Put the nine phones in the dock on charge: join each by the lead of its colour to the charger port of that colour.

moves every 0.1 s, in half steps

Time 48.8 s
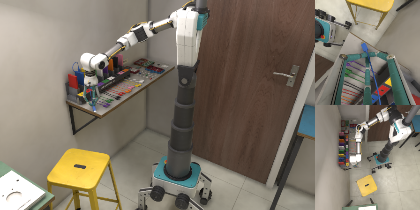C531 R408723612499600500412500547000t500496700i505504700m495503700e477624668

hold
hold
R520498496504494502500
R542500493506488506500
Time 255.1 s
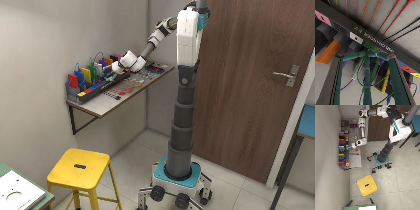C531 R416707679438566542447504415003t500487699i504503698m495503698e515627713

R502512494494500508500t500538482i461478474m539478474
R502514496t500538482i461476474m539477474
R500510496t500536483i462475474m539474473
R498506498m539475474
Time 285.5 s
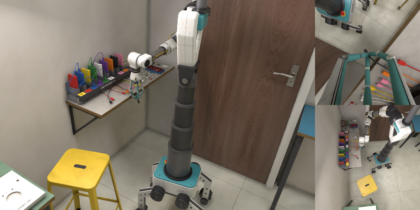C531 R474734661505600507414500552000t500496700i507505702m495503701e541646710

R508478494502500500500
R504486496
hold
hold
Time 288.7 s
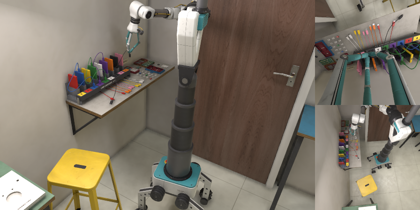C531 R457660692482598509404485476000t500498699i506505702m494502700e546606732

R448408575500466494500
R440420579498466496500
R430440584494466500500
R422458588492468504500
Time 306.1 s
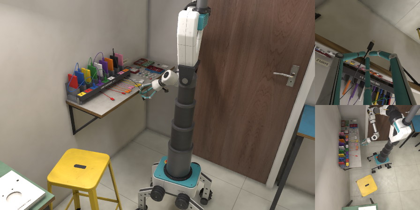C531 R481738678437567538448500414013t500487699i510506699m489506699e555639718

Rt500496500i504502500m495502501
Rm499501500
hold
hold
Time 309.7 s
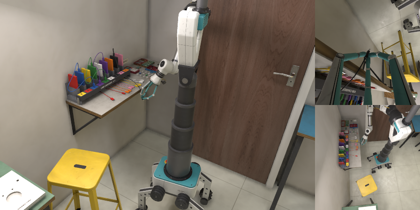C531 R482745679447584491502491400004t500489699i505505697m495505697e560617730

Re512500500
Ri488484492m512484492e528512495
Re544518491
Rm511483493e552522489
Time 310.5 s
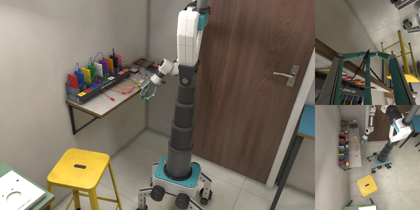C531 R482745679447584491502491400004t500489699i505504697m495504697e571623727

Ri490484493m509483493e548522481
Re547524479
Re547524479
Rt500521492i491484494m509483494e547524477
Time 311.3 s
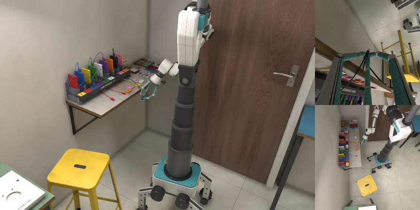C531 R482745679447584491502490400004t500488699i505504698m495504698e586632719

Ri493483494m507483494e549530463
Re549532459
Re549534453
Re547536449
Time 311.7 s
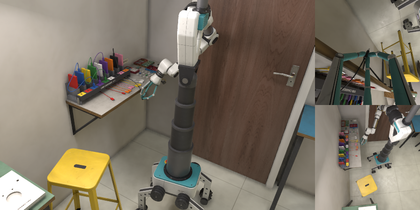C531 R482745679447584491502490400004t500488699i505503698m495503698e593637712

Re543534451
hold
hold
hold
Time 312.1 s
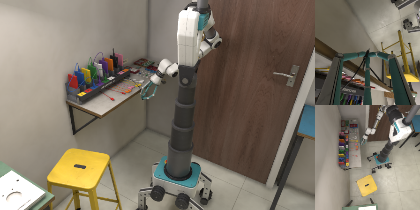C531 R482745679447584491502491400004t500488699i505503698m495503698e598642706

hold
Re506500496
Rt500523491e517512478
Re527526459
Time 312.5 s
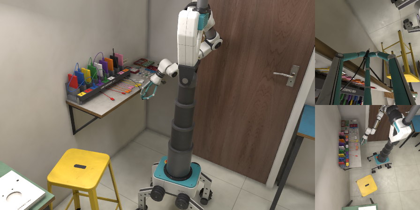C531 R482745679447584491502491400004t500488699i505503698m495503698e599643704

Re535536441
Re536542429
Re534546419
Re530548411
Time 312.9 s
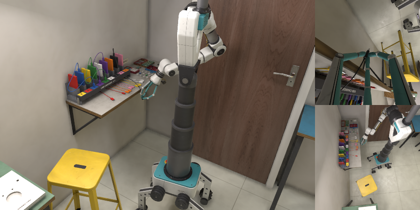C531 R482745679447584491502490400004t500488699i505503698m495503698e605650693

Re524550405
Re518550398
Re511550392
R502500498e504538414
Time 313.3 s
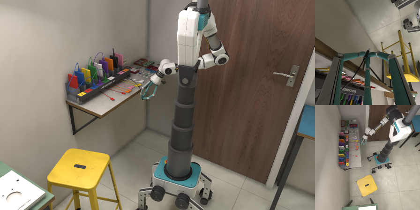C531 R482745679447584491502490400004t500488699i505503698m495503698e608659676

Re501522448
hold
hold
hold
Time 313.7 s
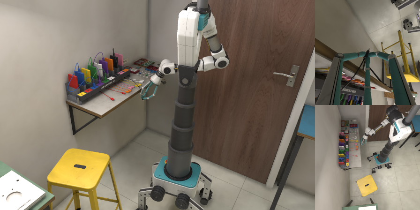C531 R483745679447584491502491400004t500488699i505503698m495503698e608662669

R510484492
R520466486t500525489i491482493m509482492
R522436487500502500500m510481492e534478499
R516412488500504502500t500526489e534476499
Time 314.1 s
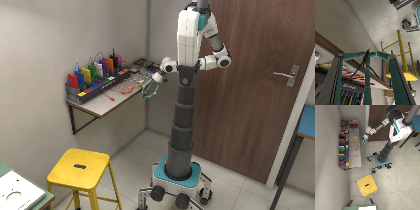C531 R485741678447584491502491400004t500488699i505503698m495503697e611660668

R504392494502506502500i492481493m509481493e528480503
R496382498502506504500e520480512
R480380510492504506500e507478542
R464386517482500510500e492474570
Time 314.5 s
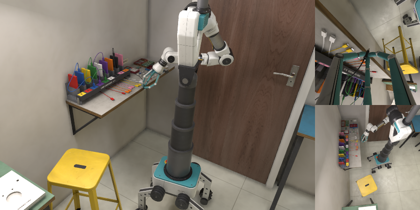C531 R484720678444582492498489401004t500488699i505503698m495503697e615657670

R441398529480504510500e466488575
R423412532486510508500e441512559
R407424534494520502500e411538536
R399434534504526496500e386554517
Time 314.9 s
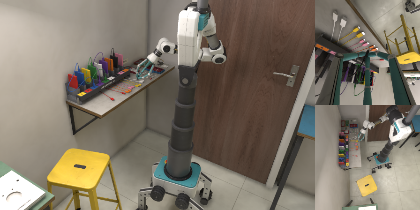C531 R471705684441580490492482402004t500488699i505503698m495503697e606658680

R395440534516536492500e362566497
R393446534526546493500
R391454533534550507500
R391464535538548521500
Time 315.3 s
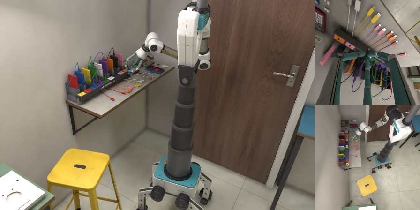C531 R453697692442580516467496406004t500488699i505503698m495503697e582669677

R393478540531538525500
R397494542522528519500
R411520540512520510500
R431548532506512506500
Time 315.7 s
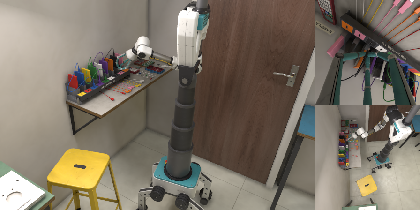C531 R436697701440571535452503412004t500488699i505503698m495503697e566675670

R460558519504506504500e476508481
R482554508e496506482
R494534502e502502488
Re504500496
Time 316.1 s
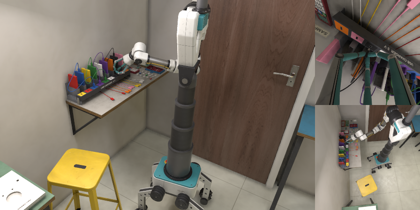C531 R432705703439570537451503413004t500488699i505503698m495503697e563676667

hold
hold
hold
R502504496502500504500
R502510494502500508500
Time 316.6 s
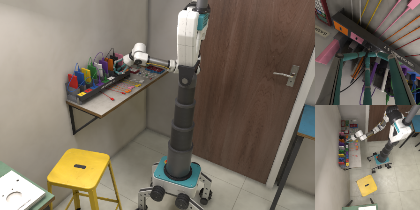C531 R432706703439570537451503413004t500488699i505503698m495503697e564676666

R504514494502500508500
R502512494
R502508496
R500506498
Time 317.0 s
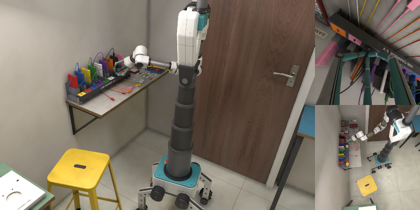C531 R432708702436567538451502413004t500488699i505503698m495503697e566676665

R504502496
R506500496
R504502496
R502504498
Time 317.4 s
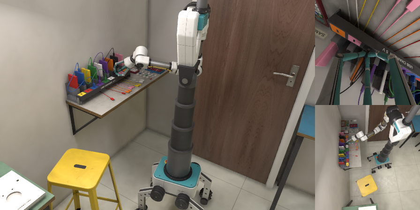C531 R432709702436567538451502413004t500488699i505503698m495503697e567676664

R500506498
R500508498
hold
R502506498
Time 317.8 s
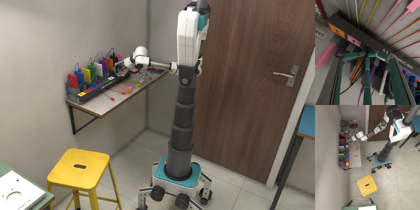C531 R432709702436567538451502413003t500488699i505503697m495503697e566676664

hold
hold
R502508498t500542478i481475486m521475485
R502510498t500547474i475472482m527472481
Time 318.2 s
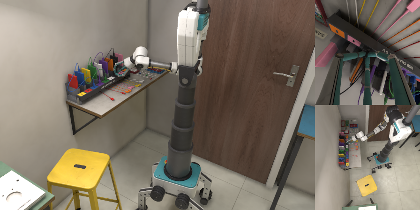C531 R432709702436567538451502413003t500488698i504503697m495503697e567676664

R502514498t500542478i475471481m527472480
R502516498t500539480m527470480
R502518498
R502520498
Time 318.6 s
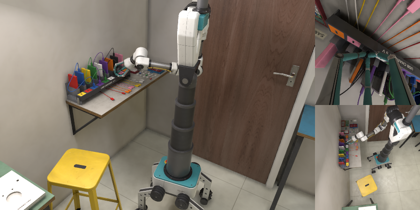C531 R432710702436566538451502413002t500489697i503504697m495504697e567676664

R502522498i478470482m526470480
R502524498
hold
Ri479470483m526470481
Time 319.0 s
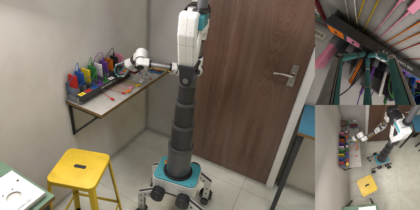C531 R432711702435566538451502413002t500489697i503504697m495503697e567676664

Rt500537483i464477475m539477475
hold
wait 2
R502522498
R502524498
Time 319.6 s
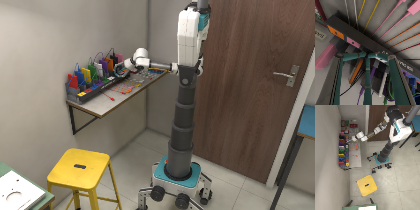C531 R432711703435566539451502413002t500490697i502505696m495504697e567676664

hold
Ri465476476
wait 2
R500524498
R500526498
hold
R500526498
hold
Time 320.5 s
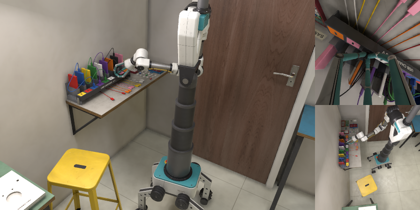C531 R432711703435566539451502413002t500490697i501505696m494504697e567676664

hold
R500528498
R500530498
hold
hold
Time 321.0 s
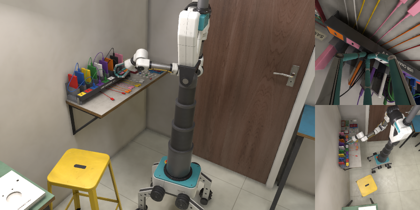C531 R432712703435565539451503413003t500490697i500505695m494504697e567676664

hold
hold
hold
R500514496i468476478
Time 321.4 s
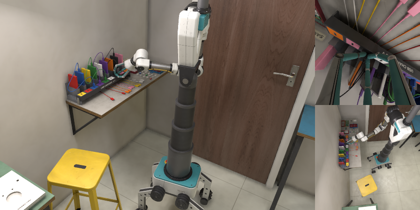C531 R432712703435566539451502413003t500490697i499505695m493504698e567676664

R500502496t500528488i475481484m531482482
R500492494t500510497i491493496m511493496
R500484494t500499500i500501500m499500500
R500484494t500499500i501501500m499501500
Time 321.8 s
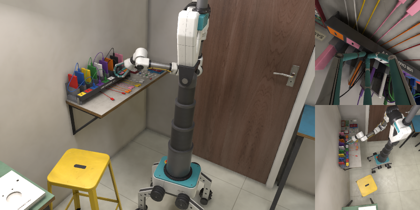C531 R432712703436567538451502413005t500488698i501506696m493505698e567676664

Rt500499499m498501499
Rt500499499i501500499
Rm499500500
hold
hold
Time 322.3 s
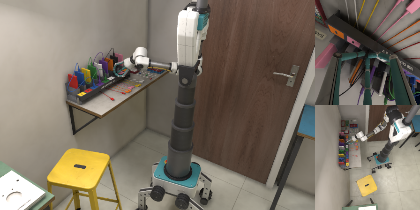C531 R432710702436567538451502413010t500485697i503506695m490506698e566676664

R514484490
R526468483
R541454471t500501500
R549446459i501501500m499501500
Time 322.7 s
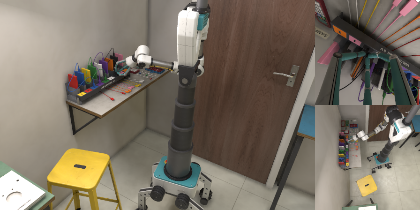C531 R436705699436567538451502413009t500486697i503506695m490506698e569676664

R559446439500502500500t500499501i507502502m497502500
R562446429498502500500i509502503m496502501
R547462441t500498501i509502503e536492509
Rt500498501i506501502m498501501e522478565
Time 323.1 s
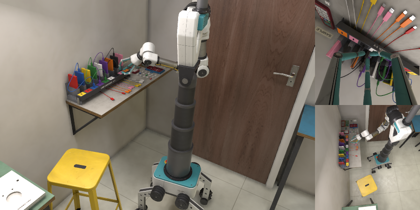C531 R445698689437567538450501413018t500484698i512509698m486508699e576676660

Re508466606
Rt500499501i502500501m499501501e499456620
R502498498e493450620
Rm499500500e487446618
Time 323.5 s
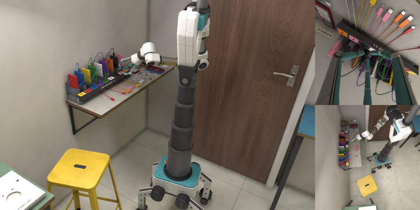C531 R446697689437567538450502414022t500483699i515509699m485509700e577670678

Re483442612
Re478438606
Re474434599
Re472432593
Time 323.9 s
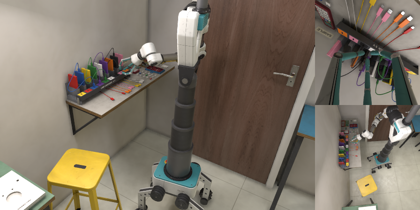C531 R446697689437567538450502414022t500483700i515509699m485508699e573661696

Re468432585
Re466430579
Re464430571
Re464432565
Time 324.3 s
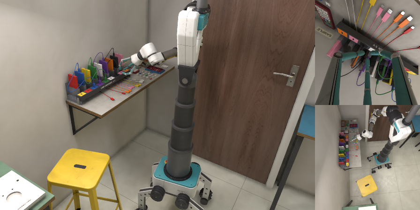C531 R446697689437567538450502414022t500483700i515509699m485508699e567650709

Re465434559
Re463434553
Re463436547
Re463436543
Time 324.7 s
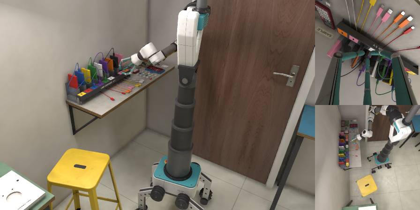C531 R446697689437567538450502414022t500483700i515509699m485508699e560640718

Re463438539
Re463440535
Re463442531
Re463444527
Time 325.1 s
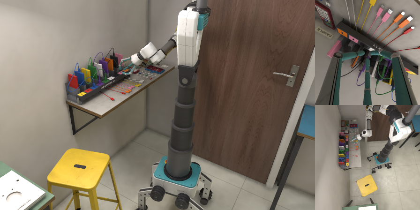C531 R446697689437567538450501414022t500483700i515509699m485508699e554631723

Re463444523
Re463444521
Re464444519
R506488484496510492500t500505500i496497500m504498500e450458509
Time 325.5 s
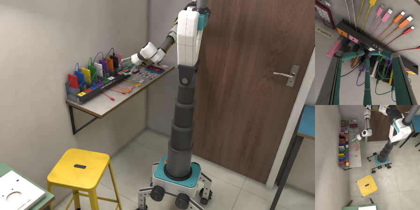C531 R446697689437568538449501414022t500483700i515509699m485508699e547622727

R515468454486532480500e418484488
R524450431475550469500t500505500i496497500m504498500
R522446422463556469500t500505500i496498500m504498500e414496478
R518448430455556475500t500505500i496498500m504498500e438486487
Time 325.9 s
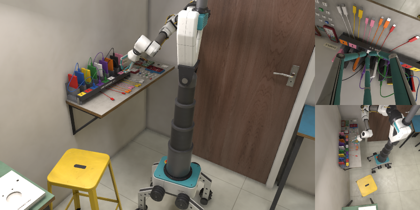C531 R450691679458582540429498430009t500490700i510505699m490506699e532620724

R511456442450556481500t500505500i496498500m504498500e460482493
R505462450450558481500t500505500i496498500m504498500e470484495
R499466454450560479500t500505500i496498500m504498500e472486493
R495472456451562475500i496498500m504498500e474490493
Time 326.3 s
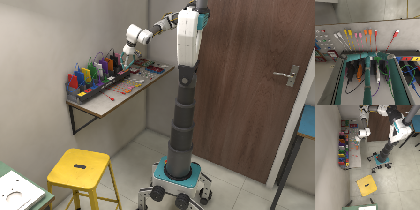C531 R452686670479595525409490460000t500495700i506504700m494504700e525618723

R493482458451562471500t500502499i498498499m502498499e478494493
R487506468455556473500t500506497i493496497m506496497e486502494
R476544481463546477500t500506498
R468580495474532485500i494496498
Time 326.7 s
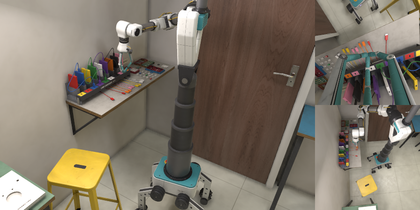C531 R450690664498600504400498492000t500496700i505504700m495504699e521618721

R466606507t500500499i499498499m501499499
R470616511t500494500i504501500m496501500
R478614511t500492500i506503500m494503500
R484600510i505503500
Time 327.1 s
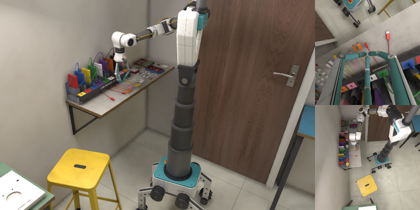C531 R445706666501600500400501497007t500490700i508505700m492505699e520626717

R488582506
R494558504
R496530500
hold
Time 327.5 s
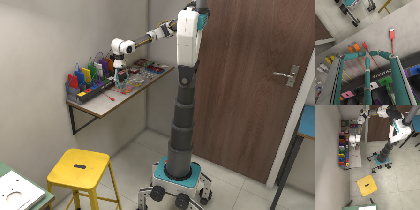C531 R444718667500600500400500497013t500488700i511506700m489507699e520630714

hold
hold
R502516498500502500500
R502534498500504500500e500508494
R502544498
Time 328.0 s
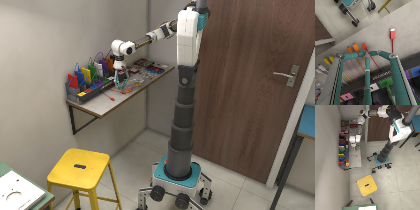C531 R444721667500600500400500498013t500488700i511506700m489507699e520631713

R500540498
R500534498
R502530498
hold
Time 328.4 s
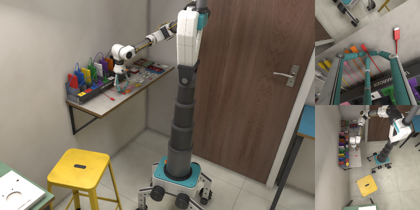C531 R444728667500600500400500499013t500488700i511506700m489507699e520633712

hold
R500506498
Rt500503500i498499500m502499500
Rt500505500i496498500m504498500
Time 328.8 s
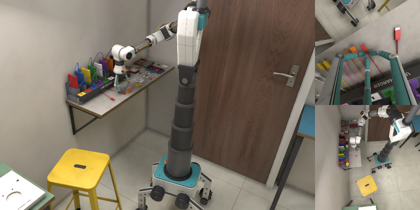C531 R443728667500600500400500499012t500488700i511506699m489506699e520634712

hold
Rt500505500i496498500m504498500
R502506498t500505500i496498500m504498500
Rt500505500i496498500m504498500
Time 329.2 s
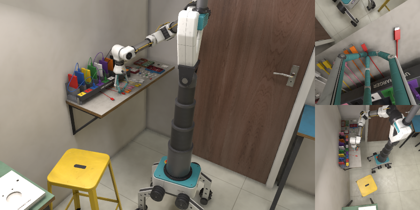C531 R443728667500600500400500499004t500493700i508504700m493504700e520634711

Rt500505500i495498500m504497500
Rt500506500i495498500m505497500
Rt500506499i494497499
Rt500507499m506497499
Rt500507499i493496499m507496499
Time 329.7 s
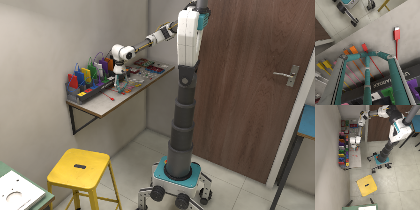C531 R443728667500600500400500499002t500494701i508504701m494503701e520634712

Ri497499499
Rt500506498i494497498m506497498
Rt500511496i489493495m511493495
R504508498
R508498494
R512488492
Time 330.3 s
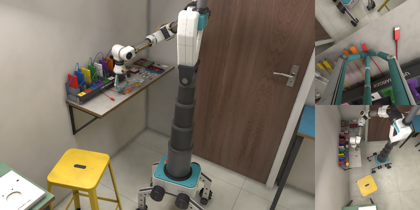C531 R443728667500600500400500499000t500496701i507505701m496504701e520633712

R516478488
R516472488t500509497i490494496m509494496
R512476490t500508497i491494497
hold
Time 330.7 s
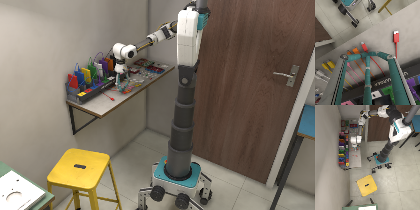C531 R446725666500600500400500499000t500496701i507505701m496504701e522633713

hold
Rm508494496
hold
hold
